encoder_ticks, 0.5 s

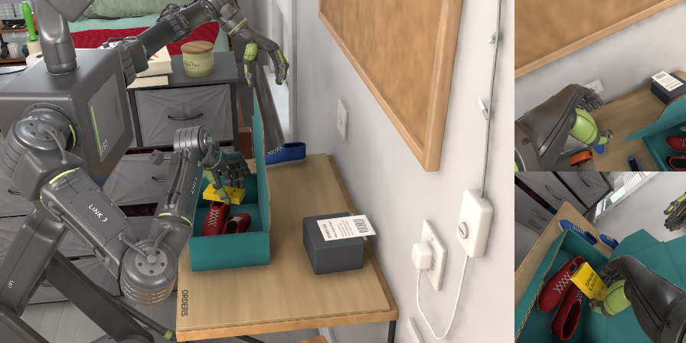R joints 57 31 -65 129 57 -71 -3, 351 23 132, 26 4 -96, 6 100 6, 40, tips 14 18 124, 21 74 125, 4 72 126, -12 67 122, -28 90 109. L joints 98 77 -70 128 82 -81 70, 417 263 312, 6 -30 -95, -98 -21 0, 54, tips 15 -12 125, 21 -82 126, 4 -81 125, -12 -82 121, -27 -84 109. Torso joints 425. Base. Camera 574 -1063 836, -12 85 -51, 99 12 -4
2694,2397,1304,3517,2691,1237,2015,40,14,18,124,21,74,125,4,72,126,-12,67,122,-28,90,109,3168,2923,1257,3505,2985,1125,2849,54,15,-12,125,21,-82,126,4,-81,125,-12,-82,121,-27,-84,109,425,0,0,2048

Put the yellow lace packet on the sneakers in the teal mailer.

2644,2407,1272,3495,2637,1284,1988,25,15,32,121,21,66,124,4,67,124,-12,68,122,-27,90,109,3168,2923,1257,3505,2985,1125,2849,55,15,-12,125,21,-82,126,4,-81,125,-12,-82,121,-27,-84,109,425,0,0,2048
